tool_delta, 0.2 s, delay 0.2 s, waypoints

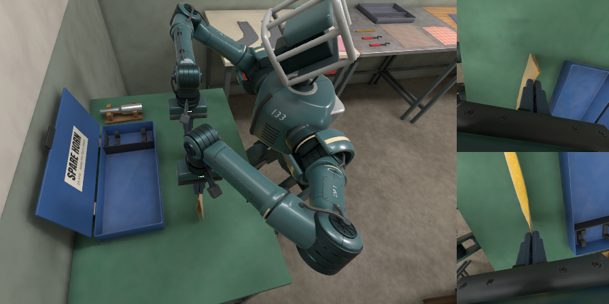R -81 604 537, -4 100 -2, -97 -5 -22, 2. L -29 604 318, -4 100 -2, -97 -4 -22, 2. Base. Camera 1573, 7 80 60, 100 -9 0

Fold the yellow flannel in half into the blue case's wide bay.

R473563485493500498501 L474557483493500498501 B500500500
